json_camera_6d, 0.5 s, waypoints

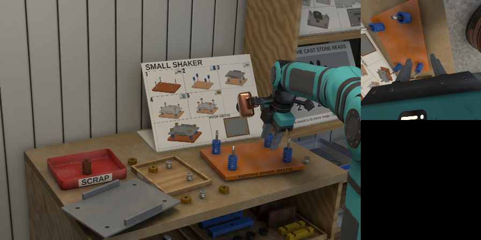R 261 59 1620, -13 79 60, 34 60 -72, 47. Camera 762, 3 -93 -36
{"arm": {"position": [0.261, 0.059, 1.620], "rotation": [0.931, -0.107, 0.350, 0.340, 0.602, -0.722], "gripper": 0.047}}

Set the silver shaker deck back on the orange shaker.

{"arm": {"position": [0.151, 0.099, 1.498], "rotation": [0.930, -0.108, 0.350, 0.256, 0.876, -0.409], "gripper": 0.047}}
